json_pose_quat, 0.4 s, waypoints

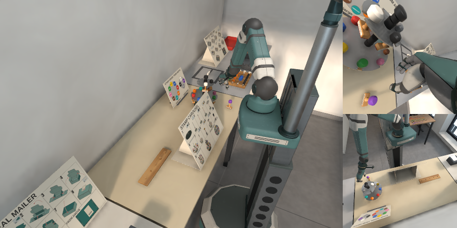R 257 -523 174, -19 -18 -97, 63 -78 2, 43, tips 15 18 125, 24 76 125, 7 76 126. Base. Camera 232 1128 1139, 20 -77 -61, -97 -26 1
{"arm": {"position": [0.257, -0.523, 0.174], "rotation": [0.052, 0.935, 0.330, -0.118], "gripper": 0.043, "thumb": [0.015, 0.018, 0.125], "index": [0.024, 0.076, 0.125], "middle": [0.007, 0.076, 0.126]}, "base": [0.000, 0.000, 0.000]}

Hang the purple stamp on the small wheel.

{"arm": {"position": [0.213, -0.490, 0.110], "rotation": [0.058, 0.922, 0.349, -0.155]}}
